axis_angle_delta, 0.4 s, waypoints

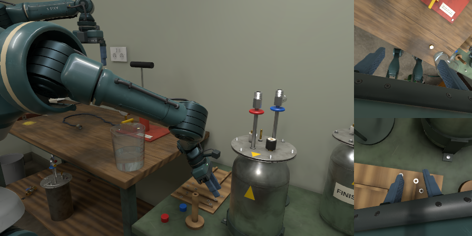R 452 -507 718, 2 -57 -82, -100 -5 2, 40. L 484 27 1175, 0 0 -100, 0 -100 0, 110. Base. Camera -317 -609 1231, 91 31 -29, 32 -95 0

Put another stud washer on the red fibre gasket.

right position: 0.0 0.1 -0.8; rotation: 0.57 -0.12 0.82 1.2
left position: 0.0 0.0 0.0
